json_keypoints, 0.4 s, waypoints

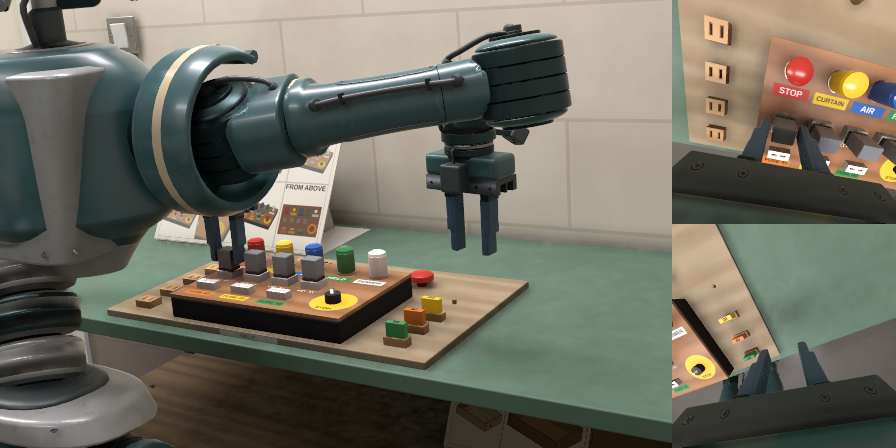R 385 -342 159, 0 0 -100, -16 -99 0, 39. L 422 120 90, 0 0 -100, 0 -100 0, 38. Base. Camera -730 -902 530, 79 55 -26, 55 -83 -9
{"right": {"points": [386.0, -342.7, 278.9, 390.3, -313.2, 159.0, 380.6, -371.1, 158.8]}, "left": {"points": [422.1, 120.4, 209.7, 422.3, 91.4, 89.7, 422.2, 148.9, 89.7]}, "base": [0.0, 0.0, 0.000]}

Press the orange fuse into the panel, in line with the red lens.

{"right": {"points": [394.4, -286.7, 232.0, 395.9, -257.2, 112.0, 391.4, -315.7, 111.9]}, "left": {"points": [422.1, 121.9, 252.3, 422.3, 92.8, 132.3, 422.1, 150.7, 132.3]}, "base": [-0.2, -0.2, 0.000]}
